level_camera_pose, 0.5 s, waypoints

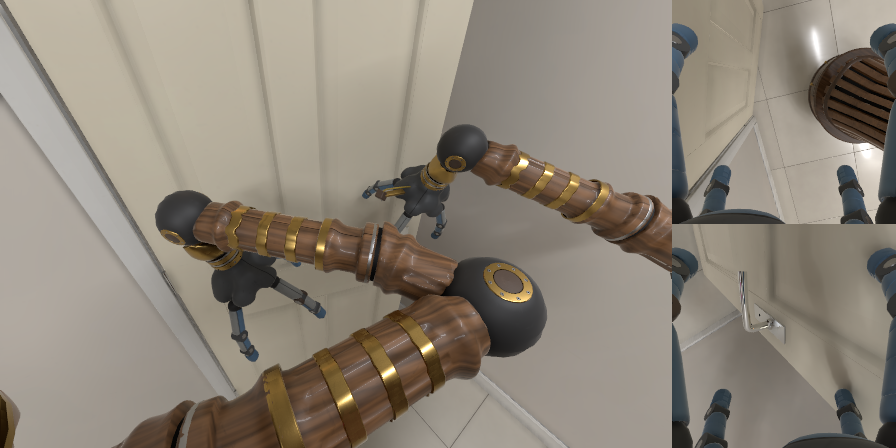R 179 417 586, -15 85 50, 50 -37 78, 195, tips 0 -110 179, 108 -1 179, -2 108 179, -109 0 179. L -135 494 351, 30 94 14, 90 -23 -36, 195, tips 0 110 179, 110 0 179, 0 -110 179, -110 0 179. Camera 1622, 0 61 79, 100 0 0
R545604396485585550550463578195t500500500i500500500m500500500r500500500 L466624338530594514590477464195t500500500i500500500m500500500r500500500

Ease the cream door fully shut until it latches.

R539605418477583550540461583195i503503499m502501500 L466624338530594514590476464195
